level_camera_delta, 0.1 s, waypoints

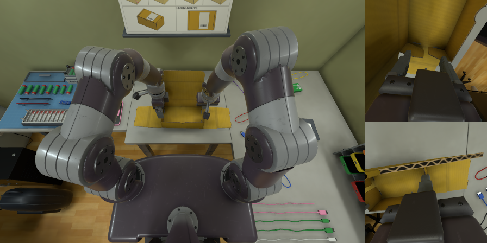R 110 651 420, 0 97 25, 100 0 2, 0. L -107 655 405, 0 100 0, 2 0 -100, 77. Base. Head 0 63. Camera 1535, 0 89 45, 100 0 0

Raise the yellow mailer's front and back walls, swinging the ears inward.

R574479477479502500500 L500509497499500500501 B500500500 E501499
